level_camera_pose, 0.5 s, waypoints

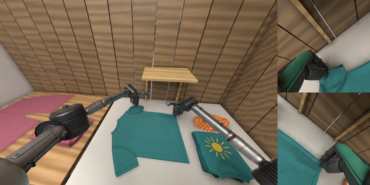R 261 508 490, -1 100 2, 14 -2 99, 0, tips 15 42 124, 22 53 126, 5 51 125, -12 47 122, -28 49 109. L -25 487 590, -1 100 0, -15 0 -99, 0, tips 15 -43 125, 22 -53 126, 2 -47 125, -13 -47 122, -28 -49 110. Base. Camera 1344, -1 54 84, 100 1 0
R565627373499600502514498599000t500500500i500500500m500500500r500500500l500500500 L494622397499600500485500401000t500500500i500500500m500500500r500500500l500500500 B500500500

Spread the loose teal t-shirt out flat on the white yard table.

R565623368500600509514491599000t506538478i497477489m500489494r500501500l500501500 L492609385499600500485500401000t506461477i497525488m503511494
